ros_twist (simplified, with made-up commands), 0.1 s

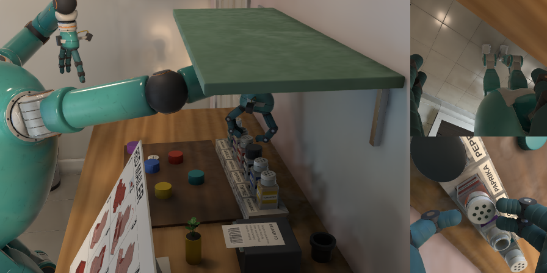R 538 -457 121, -9 15 -98, -55 81 18, 37, tips 0 -28 129, 12 26 131, -12 27 131. L 321 197 195, 0 1 -100, 0 -100 -1, 126, tips 0 75 145, 12 -74 147, -12 -74 147. Base. Camera -244 -1289 617, 56 73 -40, 79 -61 0

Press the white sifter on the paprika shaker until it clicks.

right_twist: {linear: {x: 0.038, y: -0.060, z: -0.001}, angular: {x: 0.05, y: 0.04, z: 0.00}}
right_gripper: {position: 0.037}
right_thumb: {thumb_x: 0.000, thumb_y: 0.000, thumb_z: 0.000}
right_index: {index_x: 0.000, index_y: 0.000, index_z: 0.000}
right_middle: {middle_x: 0.000, middle_y: 0.000, middle_z: 0.000}
left_twist: {linear: {x: 0.000, y: 0.000, z: 0.000}, angular: {x: 0.00, y: 0.00, z: 0.00}}
left_gripper: {position: 0.126}
left_thumb: {thumb_x: 0.000, thumb_y: 0.000, thumb_z: 0.000}
left_index: {index_x: 0.000, index_y: 0.000, index_z: 0.000}
left_middle: {middle_x: 0.000, middle_y: 0.000, middle_z: 0.000}
cmd_vel: {linear: {x: 0.000, y: 0.000}, angular: {z: 0.00}}
